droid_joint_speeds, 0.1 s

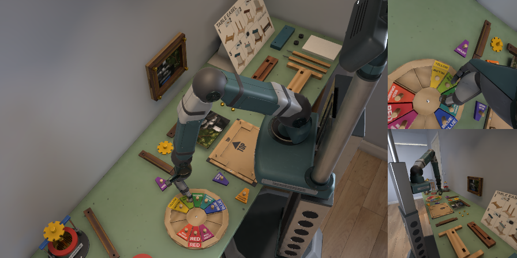R joints -28 49 120 10 66, 383 210 63, -47 37 -80, 63 -49 -60, 20, tips 18 16 125, 18 59 108, 6 44 74. Torso joints 765. Base. Camera 128 846 1424, 19 -57 -80, -96 -27 -3

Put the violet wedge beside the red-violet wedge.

[0.30, -0.05, -0.29, 0.34, -0.38, 0.80, 0.000, 0.000, 0.000, 0.000, 0.000, 0.000, 0.000, 0.000, 0.000, 0.000, 0.000, 0.000, 0.00]
